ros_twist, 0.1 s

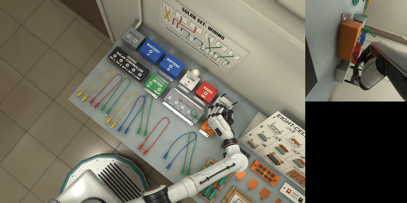R 903 -71 62, 88 31 -35, -31 95 5, 0, tips 24 54 154, 26 78 156, 9 64 89, -15 61 79, -31 59 72. Base. Camera 496 43 1404, 12 11 -99, 71 -70 1

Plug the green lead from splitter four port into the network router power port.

twist: {linear: {x: 0.004, y: 0.004, z: -0.024}, angular: {x: 0.00, y: 0.00, z: 0.00}}
gripper: {position: 0.001}
thumb: {thumb_x: 0.000, thumb_y: 0.060, thumb_z: -0.030}
index: {index_x: 0.013, index_y: -0.068, index_z: -0.035}
middle: {middle_x: 0.000, middle_y: -0.010, middle_z: 0.011}
ring: {ring_x: 0.000, ring_y: 0.000, ring_z: 0.000}
little: {little_x: -0.007, little_y: 0.001, little_z: 0.010}
cmd_vel: {linear: {x: 0.000, y: 0.000}, angular: {z: 0.00}}
